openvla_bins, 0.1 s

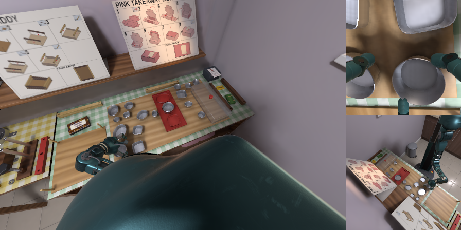R -325 197 722, 8 29 95, -32 91 -25, 91, tips 0 -55 153, 46 27 152, -46 26 152. Base. Head -42 59. Camera 772, 0 -52 -85

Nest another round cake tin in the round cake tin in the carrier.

129 123 123 128 128 128 125 128 128 128 128 128 128 128 128 128 128 128 128 128 128
